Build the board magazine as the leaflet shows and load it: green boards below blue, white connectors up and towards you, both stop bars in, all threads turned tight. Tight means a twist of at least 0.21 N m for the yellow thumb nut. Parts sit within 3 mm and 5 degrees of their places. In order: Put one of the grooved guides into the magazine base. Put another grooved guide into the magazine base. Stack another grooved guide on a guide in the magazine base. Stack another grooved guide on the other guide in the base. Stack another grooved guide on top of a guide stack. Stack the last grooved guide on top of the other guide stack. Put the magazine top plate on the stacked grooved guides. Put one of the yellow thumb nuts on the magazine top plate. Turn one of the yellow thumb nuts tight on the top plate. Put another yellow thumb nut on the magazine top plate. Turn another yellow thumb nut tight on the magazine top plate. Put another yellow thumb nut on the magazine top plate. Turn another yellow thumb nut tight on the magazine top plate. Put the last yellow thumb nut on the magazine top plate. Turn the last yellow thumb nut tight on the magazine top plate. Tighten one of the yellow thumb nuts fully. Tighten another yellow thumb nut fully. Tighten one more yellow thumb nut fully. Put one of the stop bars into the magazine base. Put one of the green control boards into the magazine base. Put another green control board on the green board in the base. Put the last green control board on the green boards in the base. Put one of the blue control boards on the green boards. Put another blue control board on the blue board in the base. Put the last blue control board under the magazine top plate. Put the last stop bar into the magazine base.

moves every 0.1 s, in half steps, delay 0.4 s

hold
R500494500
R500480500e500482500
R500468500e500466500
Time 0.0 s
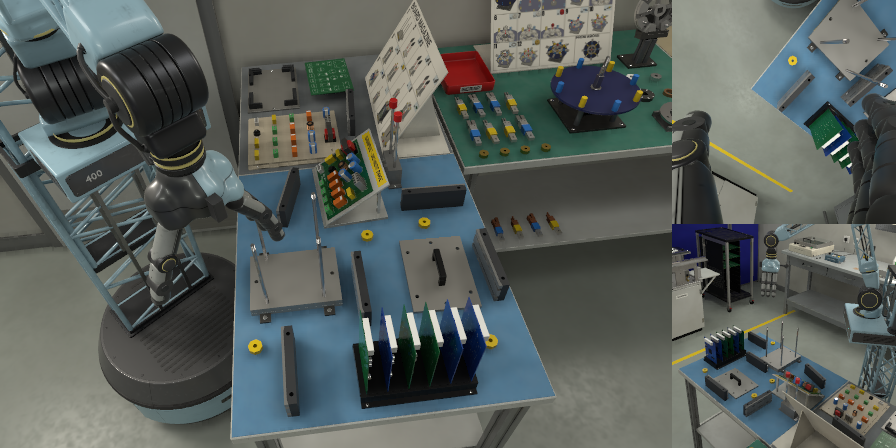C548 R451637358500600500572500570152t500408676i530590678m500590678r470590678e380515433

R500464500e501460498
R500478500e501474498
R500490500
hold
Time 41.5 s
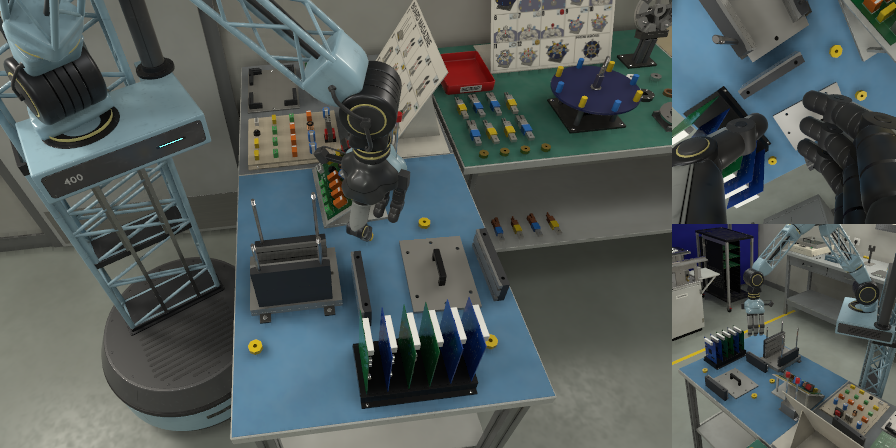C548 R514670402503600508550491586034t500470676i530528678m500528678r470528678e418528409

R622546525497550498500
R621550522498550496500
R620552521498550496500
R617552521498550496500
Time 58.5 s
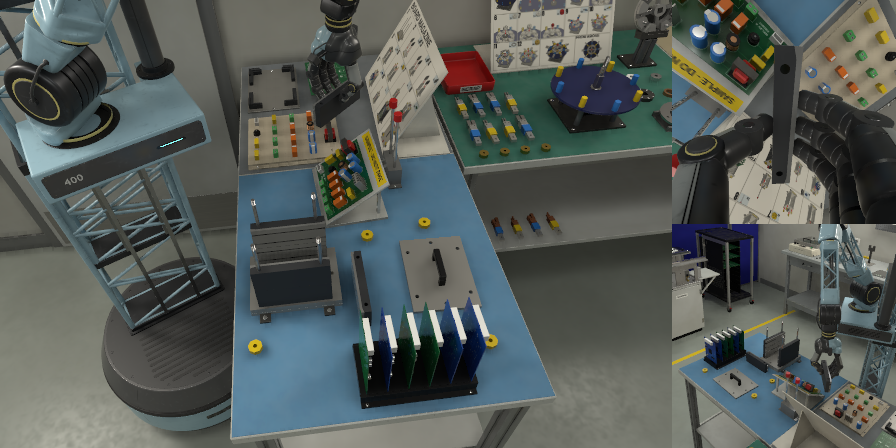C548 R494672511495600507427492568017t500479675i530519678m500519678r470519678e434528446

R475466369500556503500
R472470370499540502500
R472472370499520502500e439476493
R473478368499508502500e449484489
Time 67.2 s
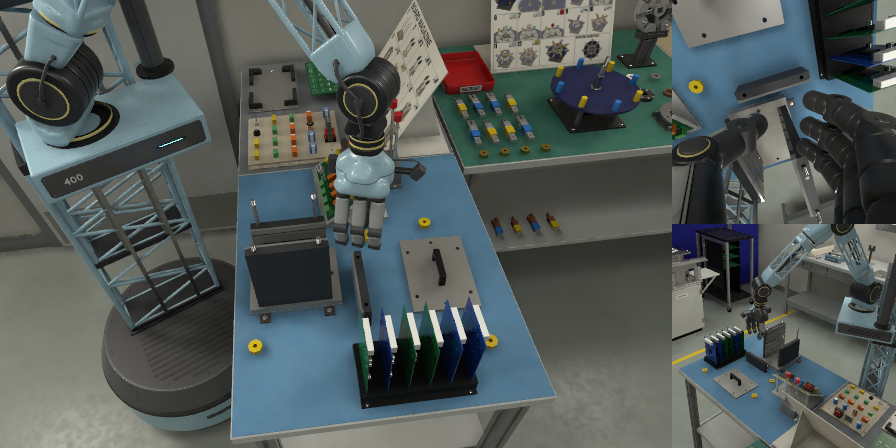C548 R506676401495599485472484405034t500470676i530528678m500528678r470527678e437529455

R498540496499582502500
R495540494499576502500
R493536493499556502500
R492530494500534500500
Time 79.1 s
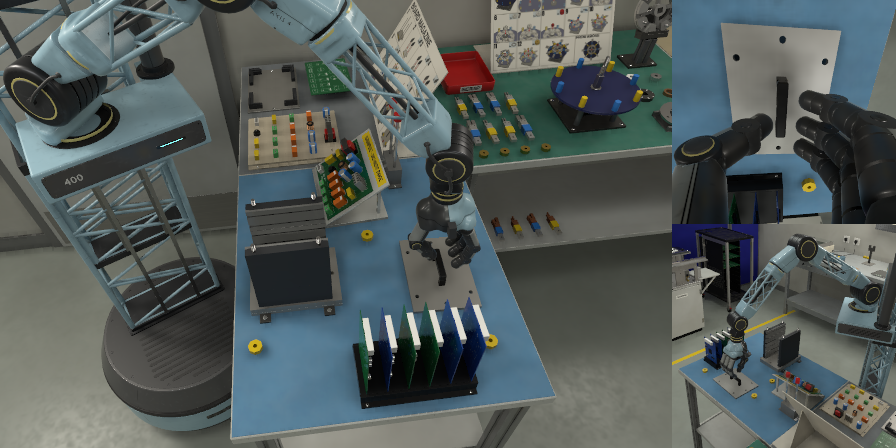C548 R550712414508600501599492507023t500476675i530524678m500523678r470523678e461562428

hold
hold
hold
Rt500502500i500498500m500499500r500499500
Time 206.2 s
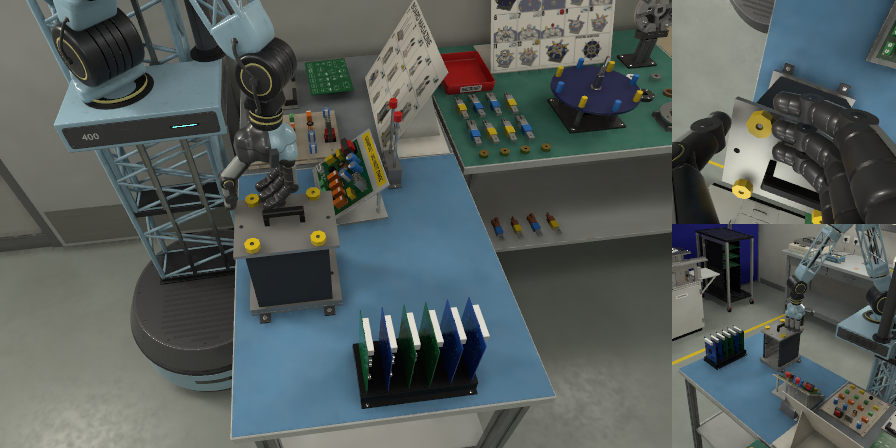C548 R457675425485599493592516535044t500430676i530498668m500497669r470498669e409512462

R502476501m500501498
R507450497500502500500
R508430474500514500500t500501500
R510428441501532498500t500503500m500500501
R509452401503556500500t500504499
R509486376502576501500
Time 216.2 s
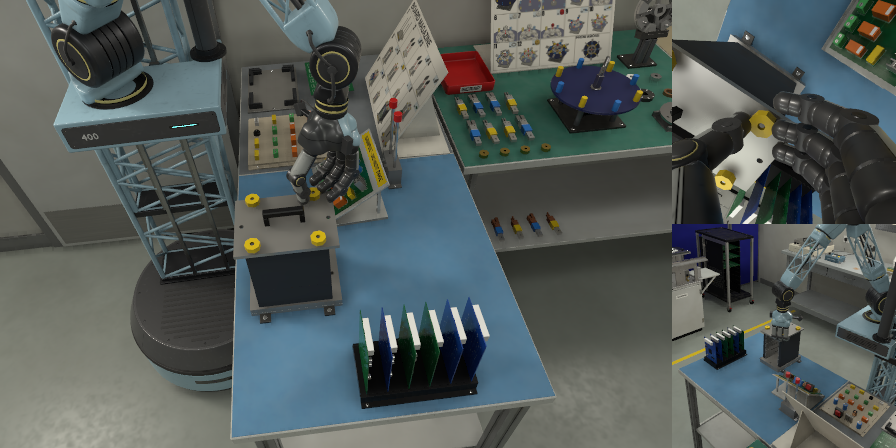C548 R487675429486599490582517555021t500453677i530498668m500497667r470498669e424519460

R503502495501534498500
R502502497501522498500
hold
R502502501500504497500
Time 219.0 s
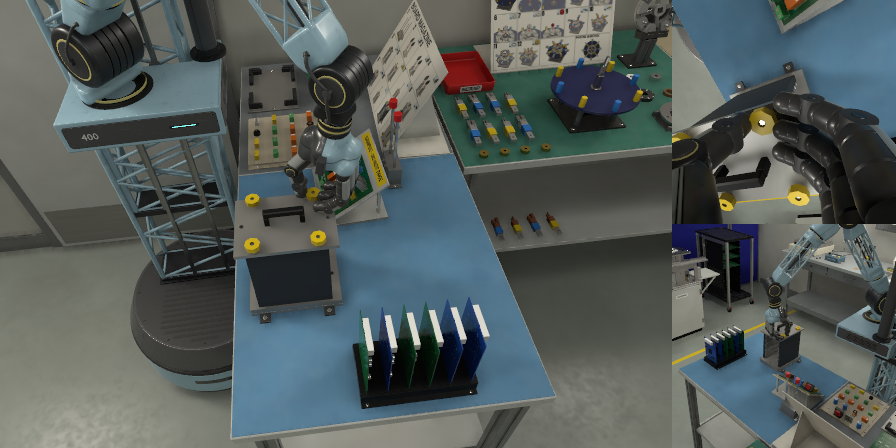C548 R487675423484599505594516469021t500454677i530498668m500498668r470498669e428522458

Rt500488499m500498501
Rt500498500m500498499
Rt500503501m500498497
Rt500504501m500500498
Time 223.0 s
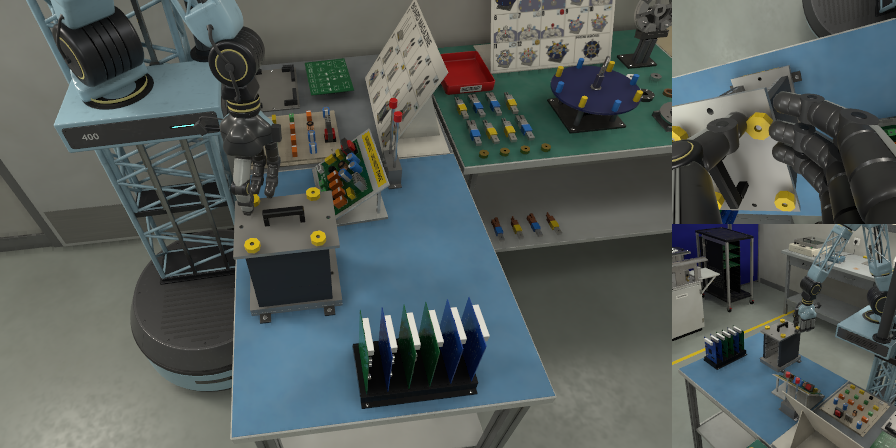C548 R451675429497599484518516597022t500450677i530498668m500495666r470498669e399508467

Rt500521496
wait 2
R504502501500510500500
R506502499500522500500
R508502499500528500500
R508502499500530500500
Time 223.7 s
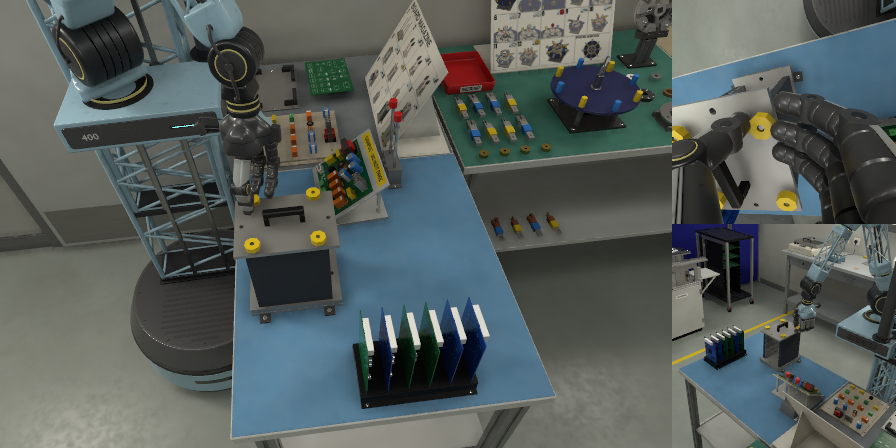C548 R451675429497599484518516597020t500452677i530498668m500496667r470498669e399508467

R508500499500532500500
R508500499501530498500
R506502499501520498500
R503502500500510500500
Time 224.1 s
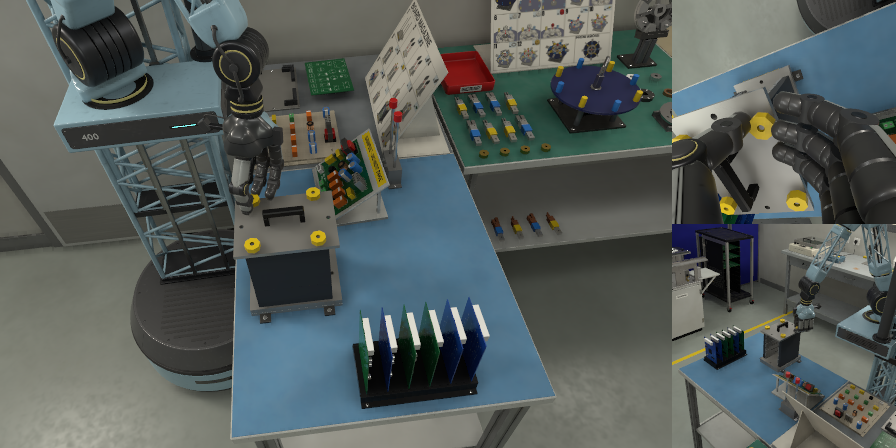C548 R452675428494599484531517594021t500453677i530498668m500497667r470498669e401508467

hold
hold
Rt500490500m500499500
Rt500477498
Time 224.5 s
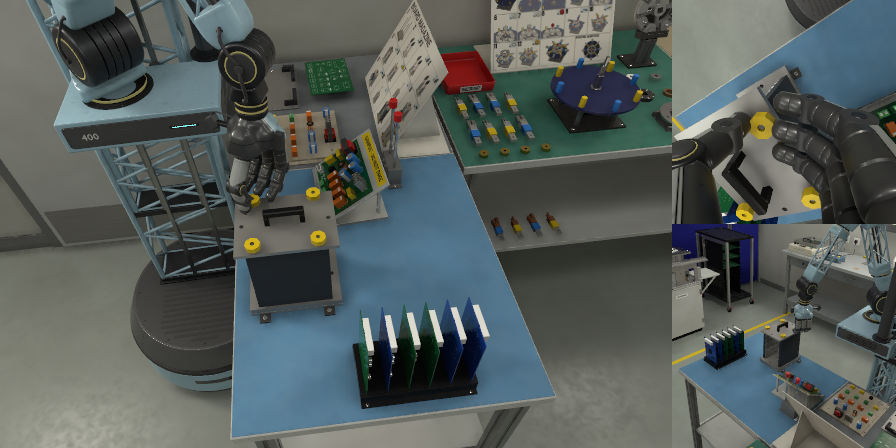C548 R453675428493599486546516587021t500453677i530498668m500497667r470498669e402509466

Rt500477498
Rt500477496m500500501
Rt500491500m500500499
Rt500500501m500500499
Rt500505502m500499499
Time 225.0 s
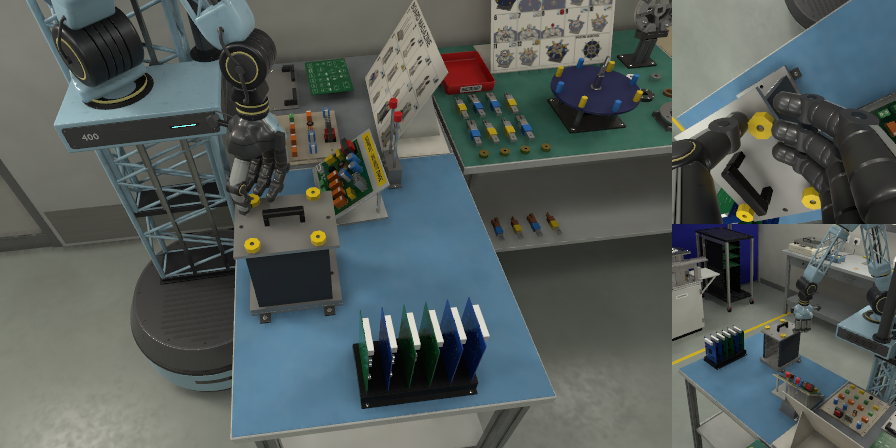C548 R453675428492599486546516587028t500446677i530498668m500497667r470498669e403509466

hold
Rm500498499
Rm500497499
Rt500501500m500496500
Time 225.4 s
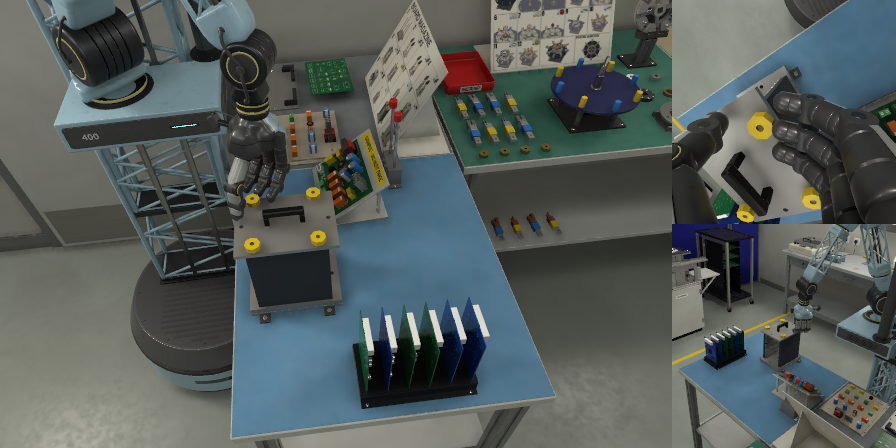C548 R453675428492599486547516587047t500428676i530498668m500498667r470498669e403509466

hold
R500494500t500507499i500526509m500519511r500527508
R502474504t500510499i500529510r500529509
R507450510500502500500t500512499
R524426525501510498500t500512500i500511502r500513503
R547418541504520498500t500512500
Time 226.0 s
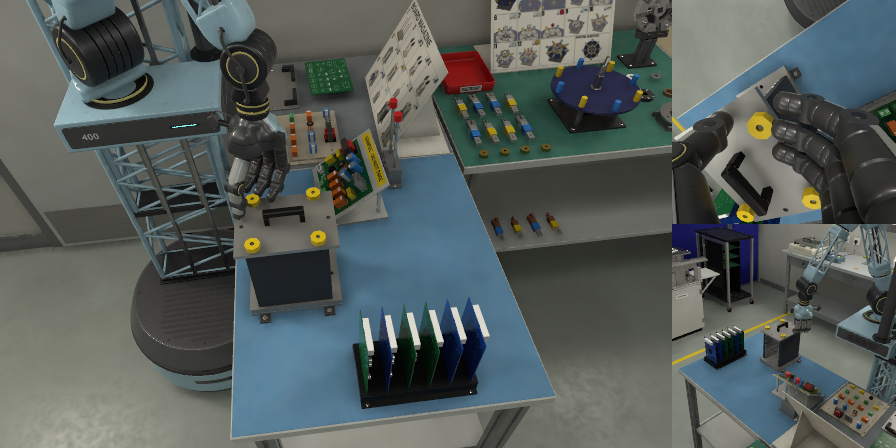C548 R454675428492599486547516587041t500432677i530499669m500497668r470499670e403509466

R574434558508530496500t500512500
R596460573508534496500t500512500
R607482581509538494500t500512500
R611494586509538494500t500512500
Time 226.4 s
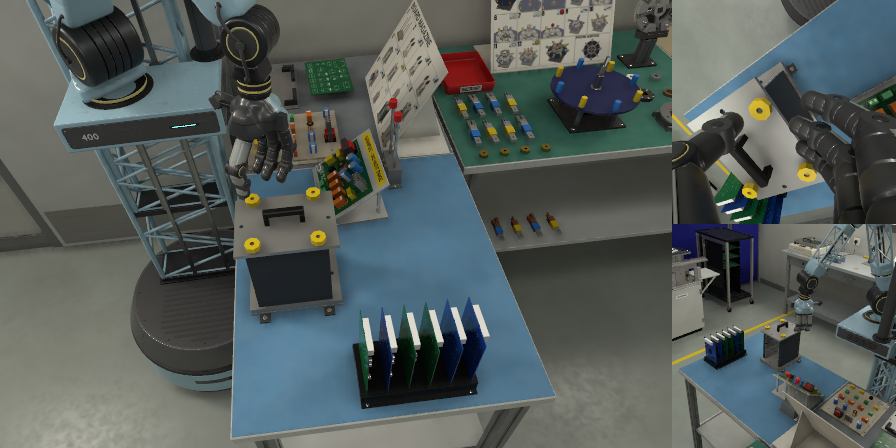C548 R457663432493599486551516585047t500445676i530527678m500516678r470527678e396506472

R608498586509540491500t500512500
R608502586507538490500t500502500i500499500m500510500r500499500e563518505
R606506585507538490500t500506498i500496499m500508499r500496499
R606508585507538490500t500505500i500500501m500510500r500501500
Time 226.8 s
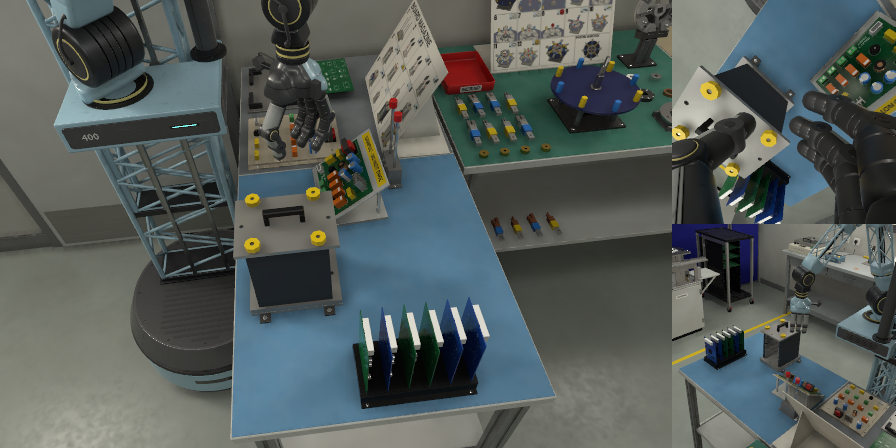C548 R476655446494600493571510570034t500459676i530528678m500516678r470528678e399506475

R606510585505540489500i500501500r500501500
R605508587504538488500
R603506587503538490500t500501500
R598506584503536490500
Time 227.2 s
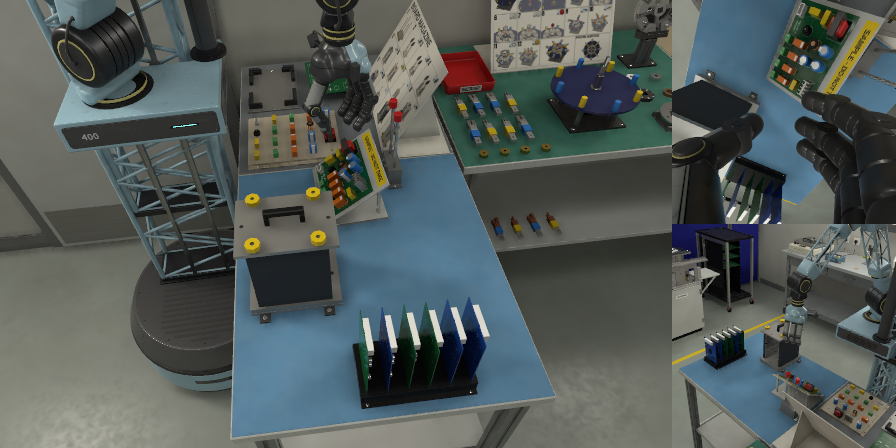C548 R498656464498600498587503549033t500466675i530526678m500523678r470526678e411510475

R579504568503530490500
R557500550501522491500
R530498526
hold
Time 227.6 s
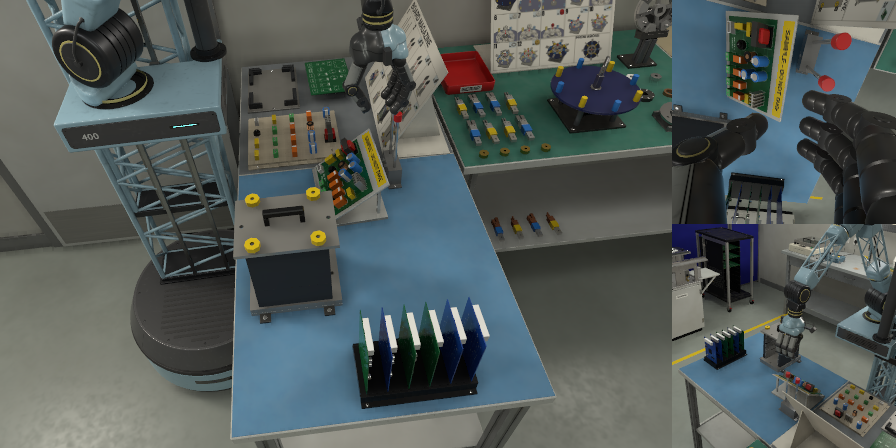C548 R520657482504600500597496523034t500470676i530527678m500527678r470527678e425515479

hold
R498500499501500498500
R497502500
R497520500
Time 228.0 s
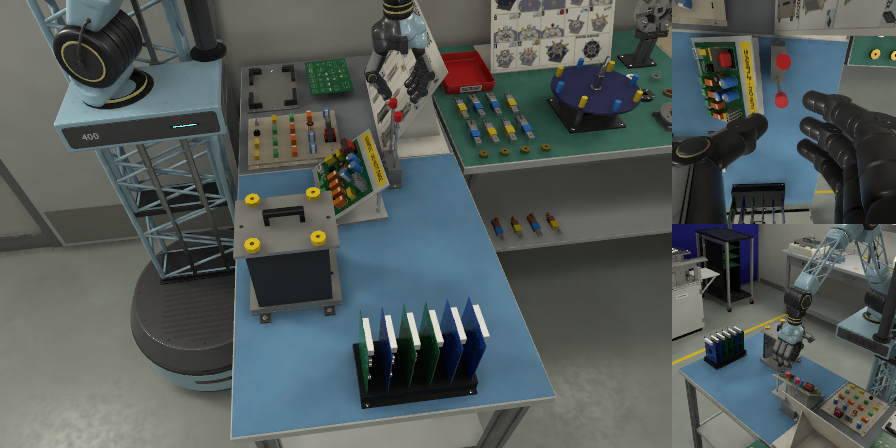C548 R530658491508600500599492510034t500470676i530527678m500527678r470527678e432519483

R496540502
R498560503503500500500
R498564503
R497560500
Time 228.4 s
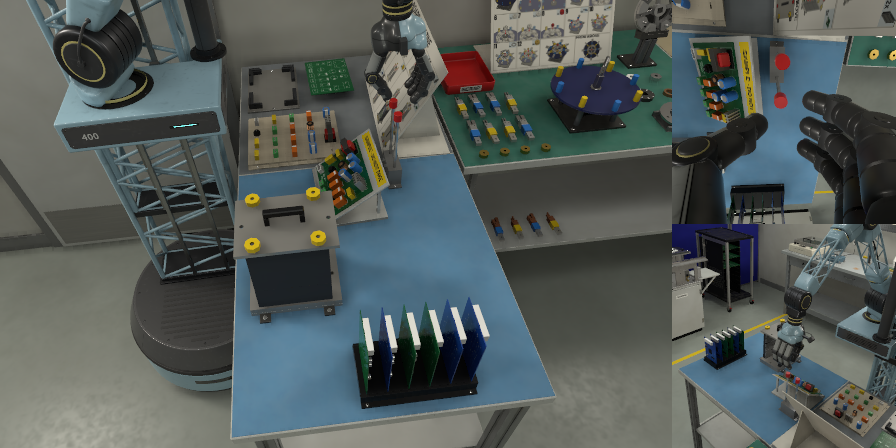C548 R530658490508600500599492510034t500470676i530527678m500527678r470527678e432519483

R499544502
R499526502
hold
hold
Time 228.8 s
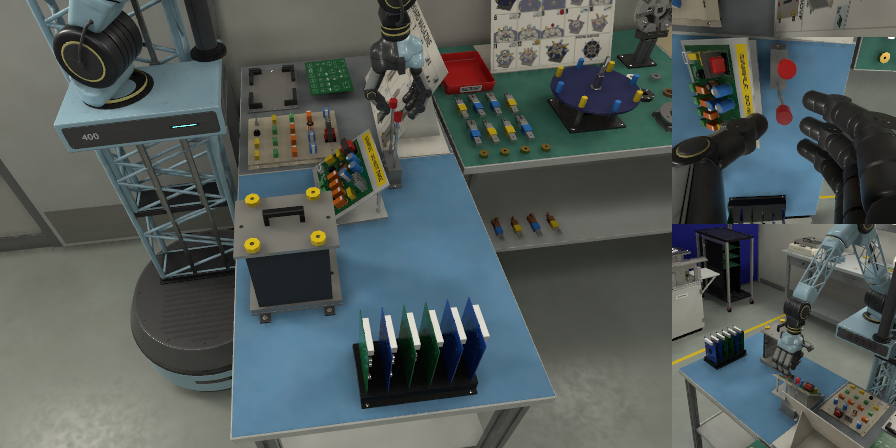C548 R530670491508600502599492510034t500470676i530527678m500527678r470527678e438523482

hold
Rt500509500m500492500
Rm500488497
Rm500488497
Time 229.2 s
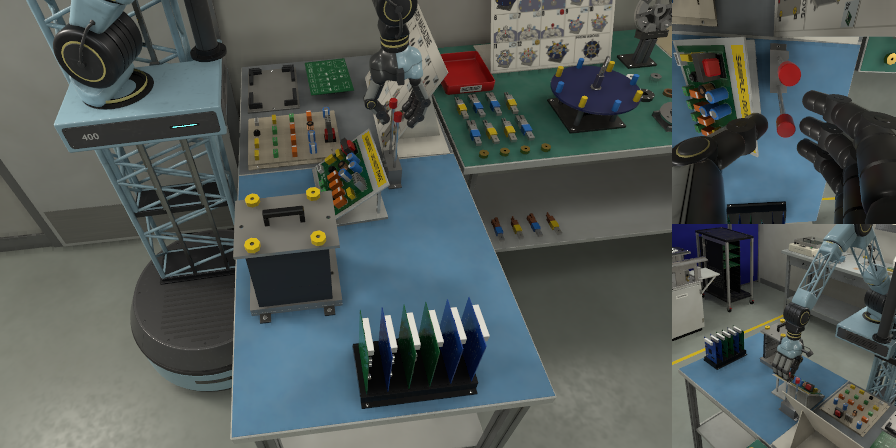C548 R530675491508600502599491510034t500470676i530527678m500527678r470527678e441525482

Rm500488497
Rt500503500m500489497
Rt500504499m500489496
Rt500506499m500490496
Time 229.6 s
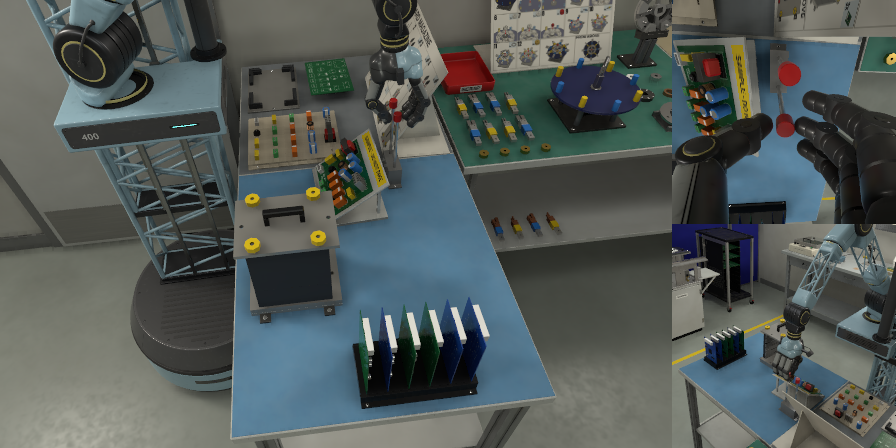C548 R530675491509600502599491510019t500477676i530527678m500519677r470527678e441525482

Rt500508498
Rt500509498
Rt500510497
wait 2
R500486500
R500470500
R500454500
R500446500
R501432498e463476511
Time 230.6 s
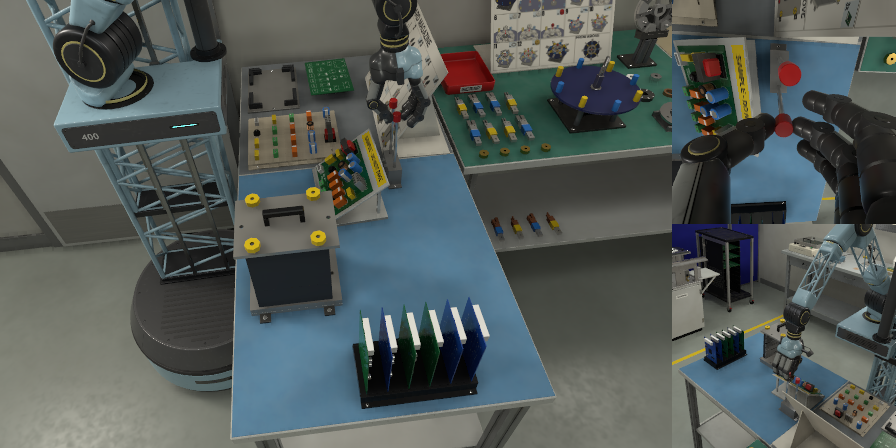C548 R530675491508600502599491510015t500479676i530527678m500518677r470527678e441525482

R500420493500506500500
R491410474500524500500
R484410450499542502500
R478414431499550502500
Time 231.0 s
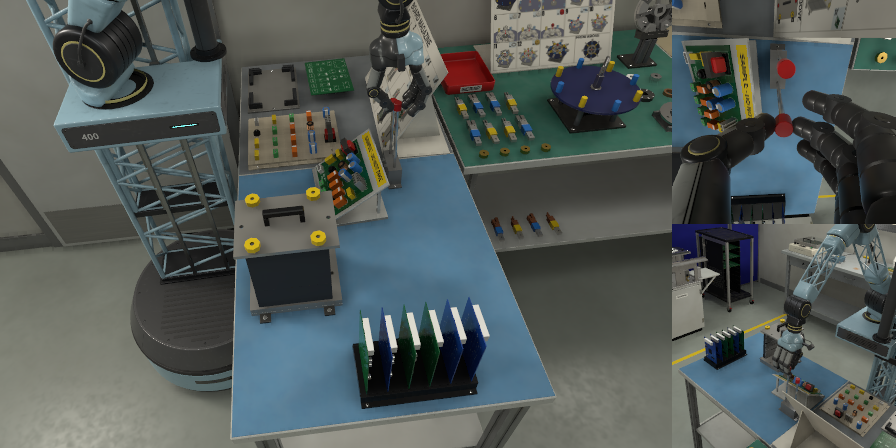C548 R530665491509600502599491510015t500479676i530527678m500518677r470527678e437522482

R472422422500554500500
R465430414500554500500
R459438410499554502500
R455446407499554502500
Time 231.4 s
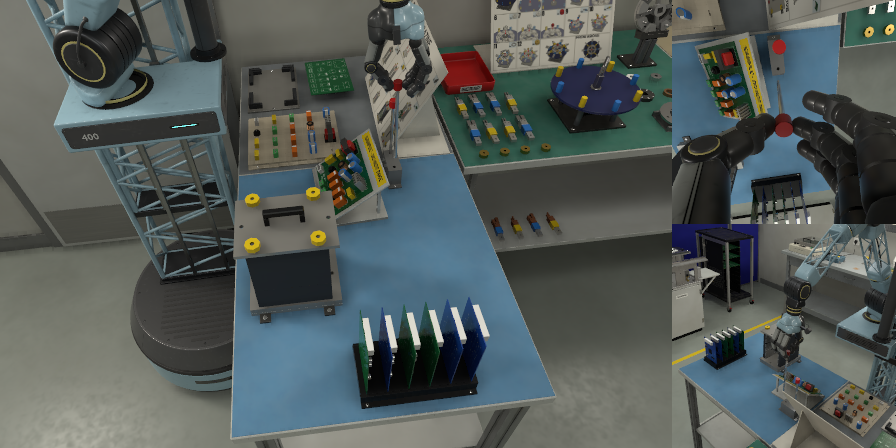C548 R528647484509600499599491490015t500479676i530527678m500518677r470527678e426516484

R454452406499554502500
R450458404499554502500
R449464403499554502500
R446468403499554502500
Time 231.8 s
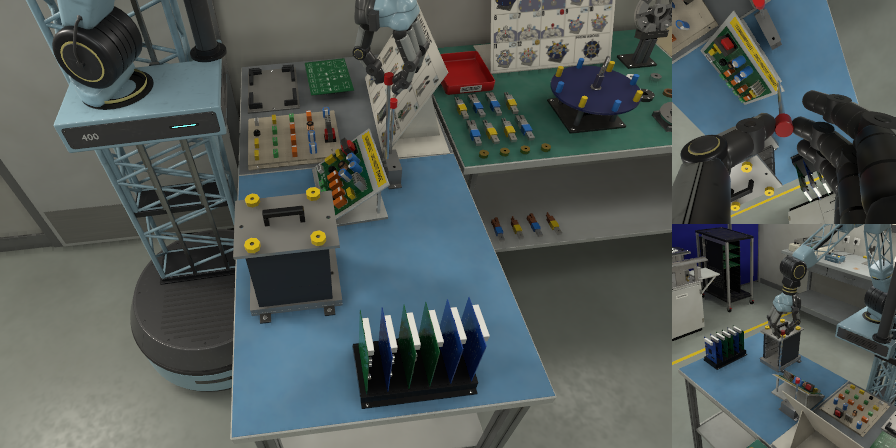C548 R520633466508600496588491454015t500479676i530527678m500518677r470527678e415510484

R444472402500554500500
R443476401500552500500
R443480401499552502500
R442486402499554502500
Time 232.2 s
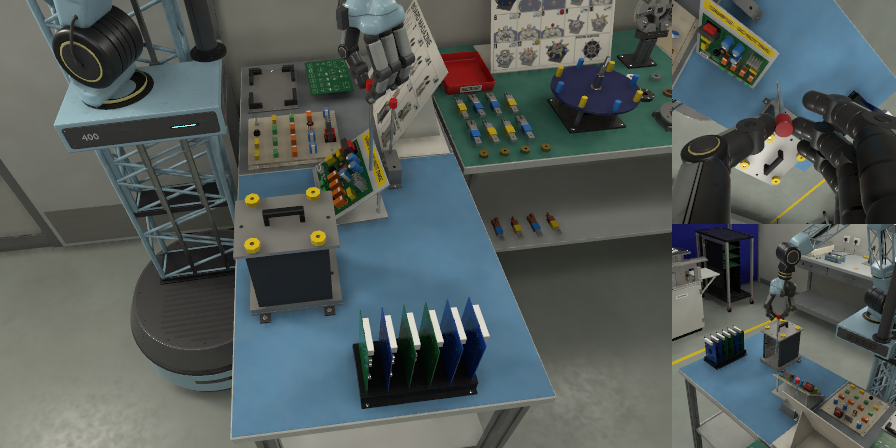C548 R510625447506600494564491424015t500479676i530527678m500518677r470527678e406508483

R444490406499552502500
R451496424499542502500
R463502445499530502500
R481504472499516502500
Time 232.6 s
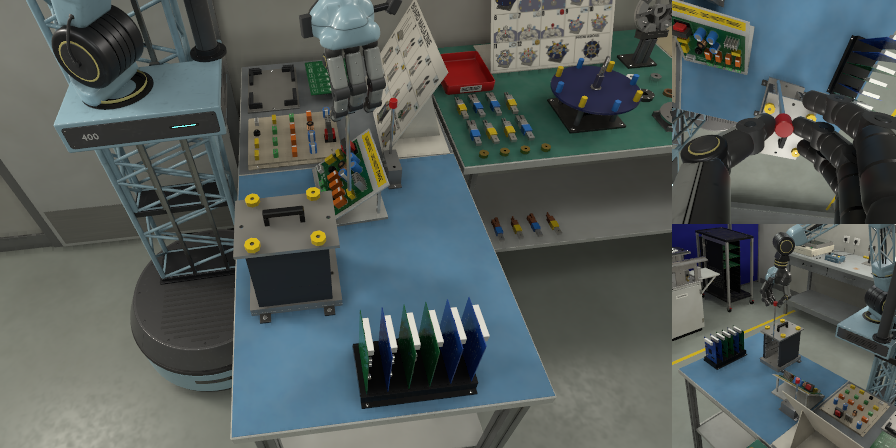C548 R498620426503600492531492405015t500479676i530527678m500518677r470527678e401506480

R493500493
R499498502
hold
R500500500
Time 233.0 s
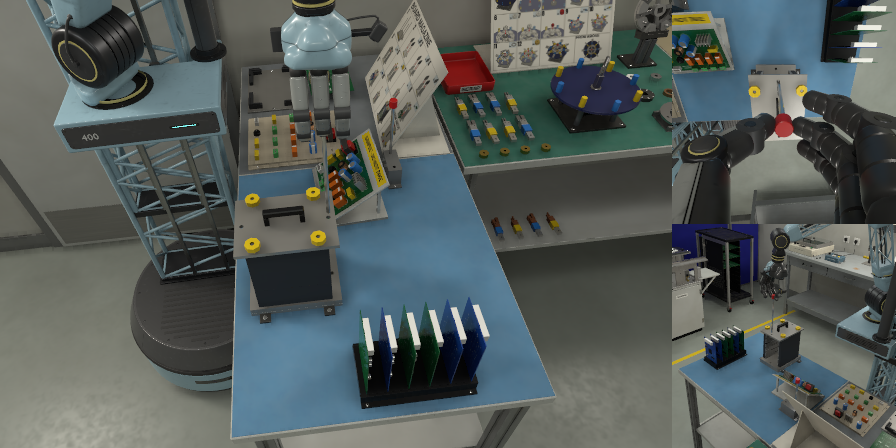C548 R489620412501600492504492400015t500479676i530527678m500518677r470527678e400506478

R501504498
R503508500503500500500
R502512501
R503512500503500500500
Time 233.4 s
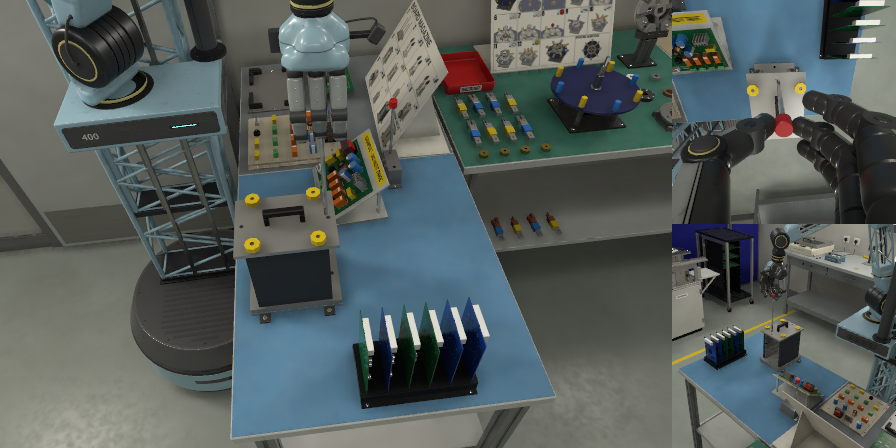C548 R489620412500600492504492400015t500479676i530527678m500518677r470527678e400506478

R500512500
R500510500501500498500
R498510499
R498508499
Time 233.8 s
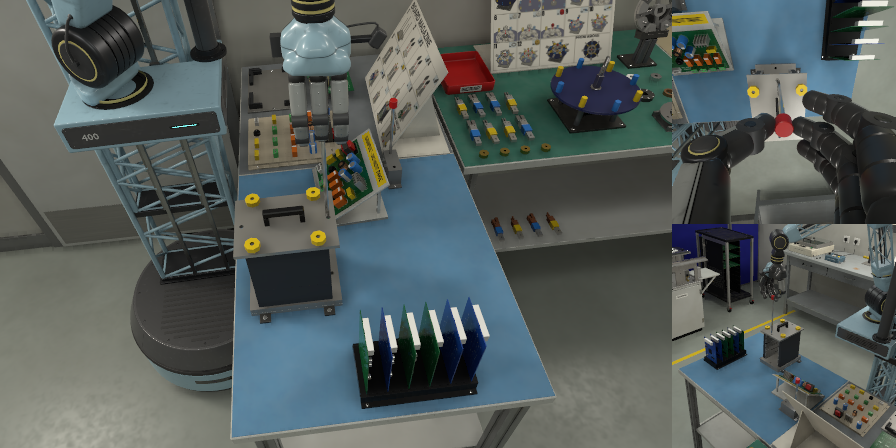C548 R489622412500600493504493400015t500479676i530527678m500518677r470527678e401507477

R500506500
hold
R499500502
hold
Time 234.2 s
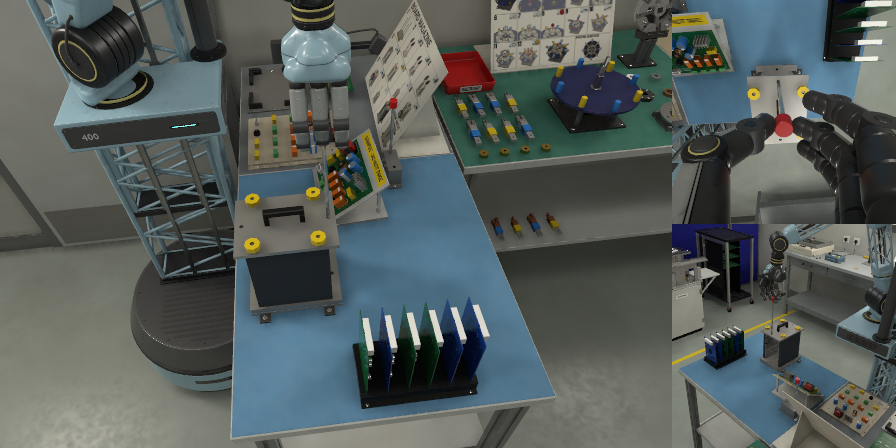C548 R489624412501600494504494400015t500479676i530527678m500518677r470527678e402507476

hold
hold
R498518499
R498538499
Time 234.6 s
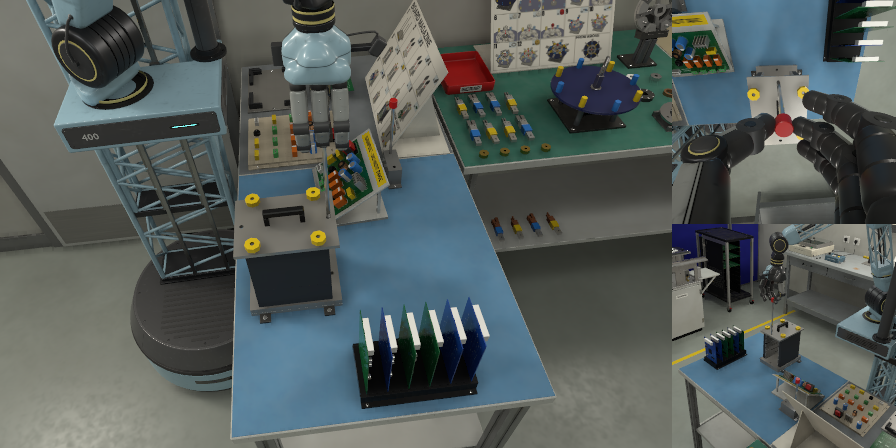C548 R489625412501600494504494400015t500479676i530527678m500518677r470527678e402507476

R500560500
R502570501e535512493
R499582502
R499588502
R500588500
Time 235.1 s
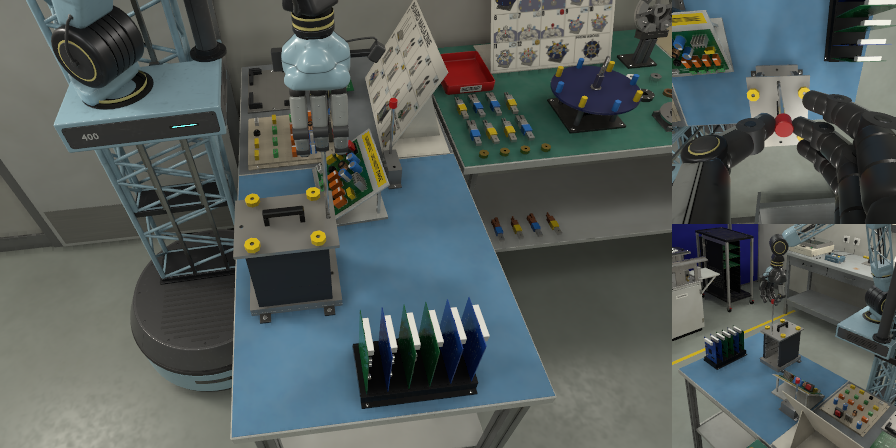C548 R489628412501600494504494400015t500479676i530527678m500518677r470527678e404508476

R500582500
R499568502
R497552500
R497528500
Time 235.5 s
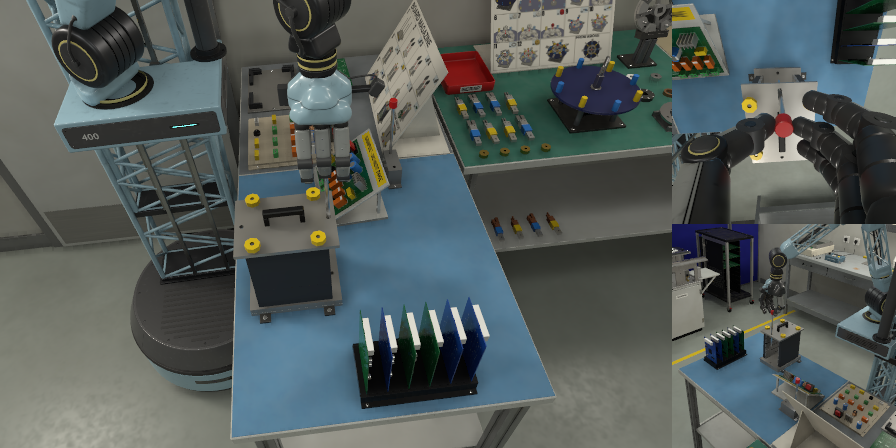C548 R489645412501600494504494400015t500479676i530527678m500518677r470527678e411511473

hold
hold
hold
R500514500
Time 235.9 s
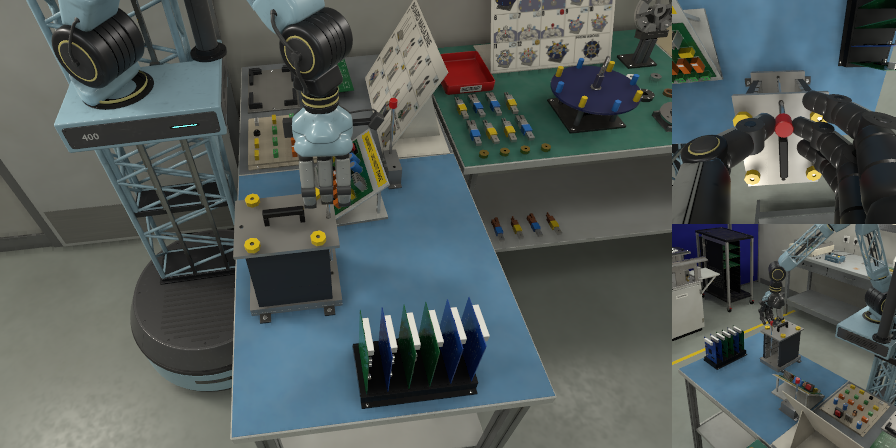C548 R489659412501600494504494400015t500479676i530527678m500518677r470527678e419514469

R500530500
R498540499
R498536499
R500522500
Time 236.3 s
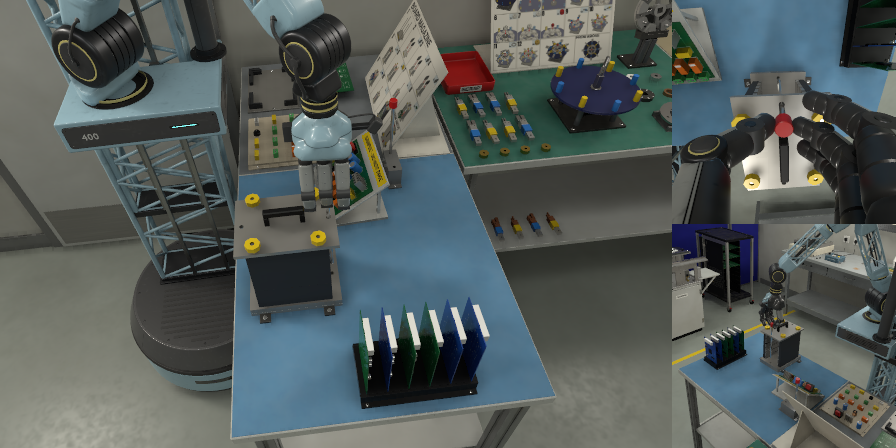C548 R489660412501600493504493400015t500479676i530527678m500518677r470527678e419515469

R500508500
hold
hold
R500502500
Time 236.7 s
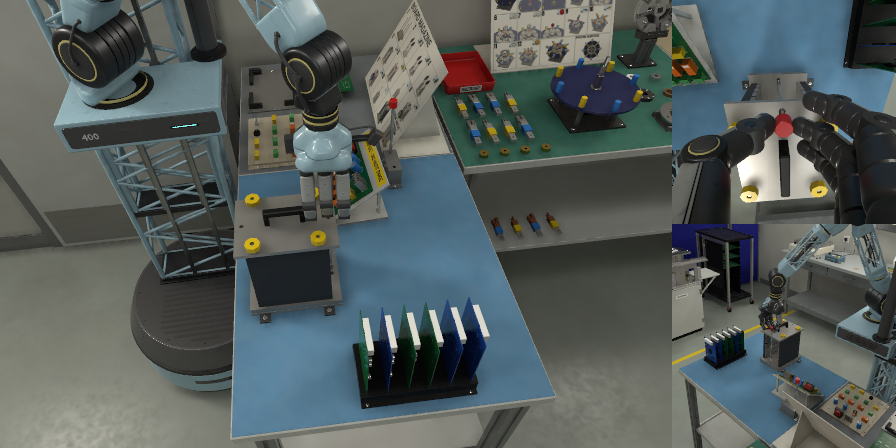C548 R489667412501600494504494400015t500479676i530527678m500518677r470527678e423517467

R500506500
R499508502
R499508502
R500508500
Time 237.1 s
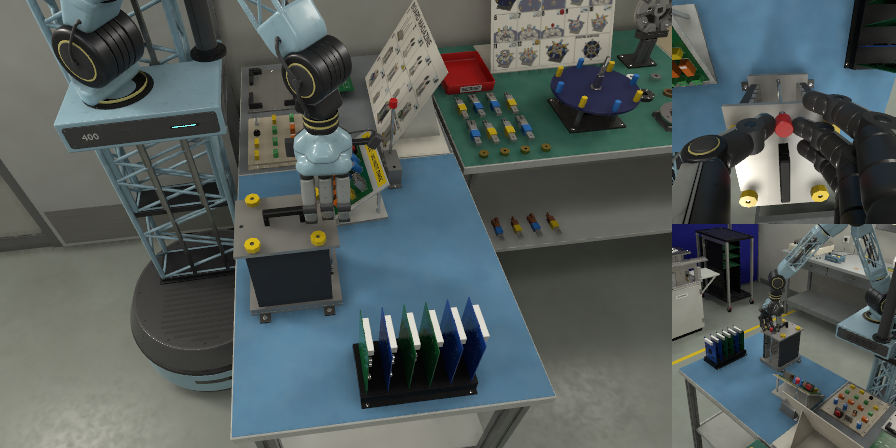C548 R489668412501600494504493400015t500479676i530527678m500518677r470527678e424517467

R498510499
R498508499
hold
hold
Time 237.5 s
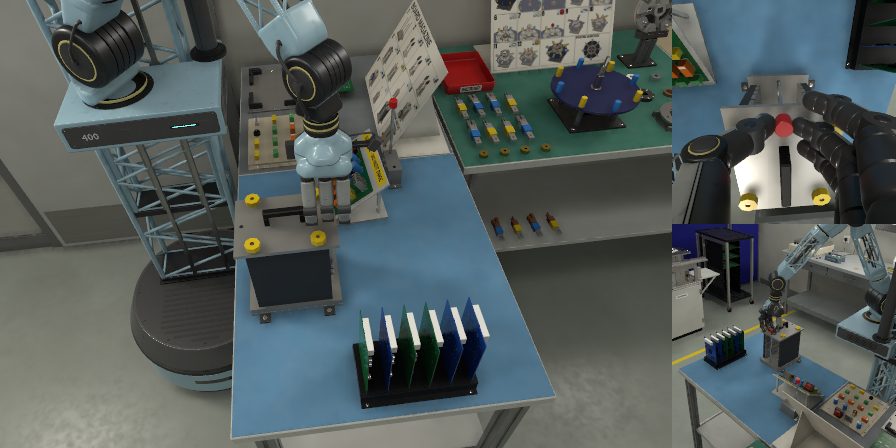C548 R489670412501600493504493400015t500479676i530527678m500518677r470527678e425518466

Rt500492500m500508500
Rt500487499m500507499
hold
Rt500494499m500507500
